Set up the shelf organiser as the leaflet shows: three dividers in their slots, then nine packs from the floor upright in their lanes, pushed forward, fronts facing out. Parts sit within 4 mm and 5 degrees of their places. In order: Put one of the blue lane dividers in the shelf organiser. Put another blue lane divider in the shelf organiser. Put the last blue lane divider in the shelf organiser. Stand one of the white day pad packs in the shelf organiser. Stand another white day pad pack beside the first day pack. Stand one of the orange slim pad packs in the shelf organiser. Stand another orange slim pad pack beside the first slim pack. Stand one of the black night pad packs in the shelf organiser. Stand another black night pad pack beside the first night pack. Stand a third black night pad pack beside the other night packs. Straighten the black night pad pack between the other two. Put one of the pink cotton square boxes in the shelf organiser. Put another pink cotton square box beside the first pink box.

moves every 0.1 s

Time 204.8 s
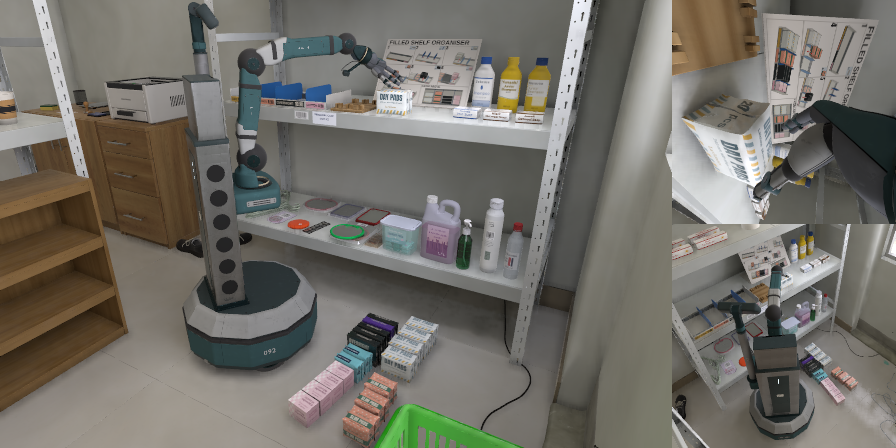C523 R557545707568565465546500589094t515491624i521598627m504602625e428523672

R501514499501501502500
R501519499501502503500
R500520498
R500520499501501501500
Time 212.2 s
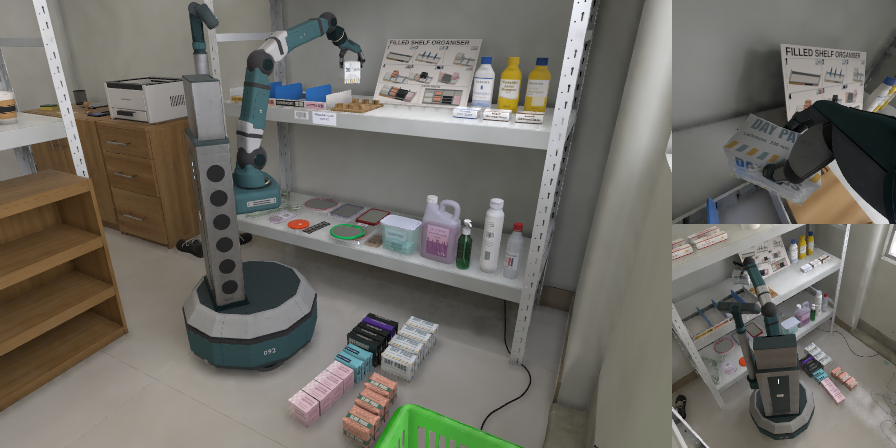C523 R514533774490587549598500519049t515514625i521578626m504579625e434524682

R450500543501487500500t500504500m500498500
R448500541501487500500t500504500i500499500
R447500538500487500500
R445500536500487501500i500499500
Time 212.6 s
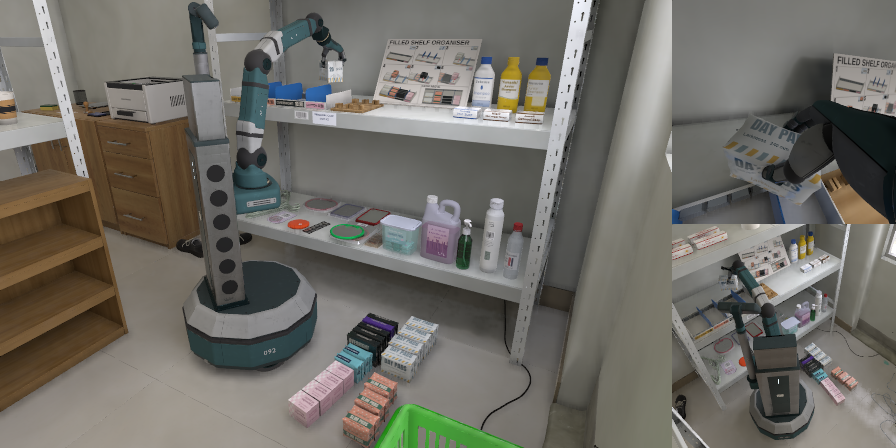C523 R493533790481587546593500538051t515512625i521579626m504579626e431524684

R443500533500487501500
R441500530501487500500t501506499i500498499
R440500527501487500500t501510499i500496499m500496499
R439499524500487500500t501511499i500495499
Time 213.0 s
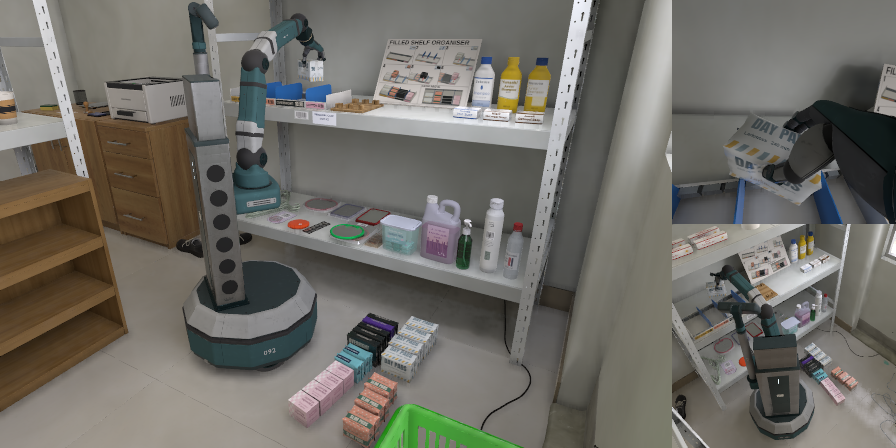C523 R469533801473587542584500554049t515514625i521578625m504579626e428524686

R438500521500487501500t501509499i500496500
R437500519500487501500t500506499i500498500
R435500516501487501500t500504499
R435500513501487500500t500503500i500499500m500497500
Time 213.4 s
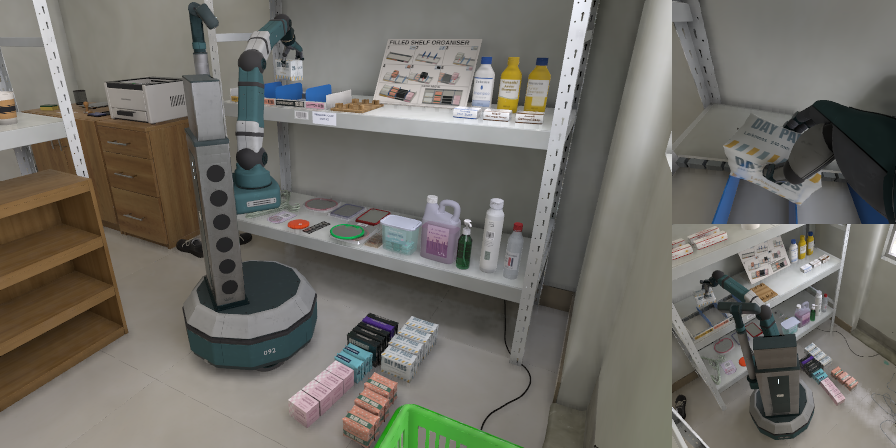C523 R443533808465587536572500569049t515514624i521578625m504579625e425524687

R435500510500487500500m500498500
R435500509500487501500t500504500i500499500
R438500508500488501500t500504500i500499500
R444500506500489501500
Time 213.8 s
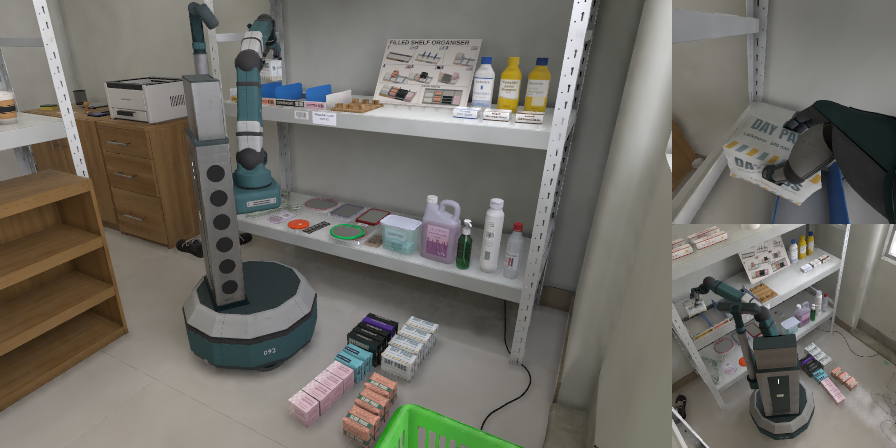C523 R418533811460587529559500581051t515513625i521579625m504579626e422525689

R458500504500492500500t500505500
R471500503500494500500t501507499i500497499m500497499
R484500501t501510499i500495499m500496499
Rt501511499m500495499
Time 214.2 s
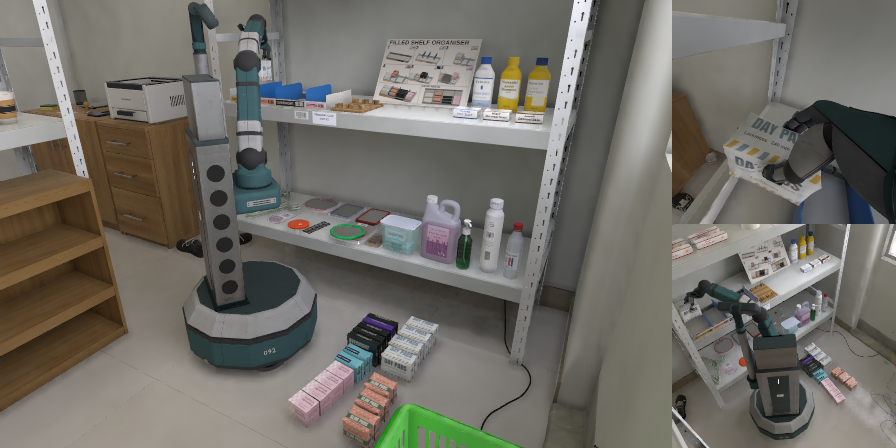C523 R408533812458587526553500585049t515514624i521578625m504579625e420525691

R498500500501500501500t500508499i500497500m500496499
Rt500506499i500498500
Rt500504500m500498500
Rt500503500i500499500
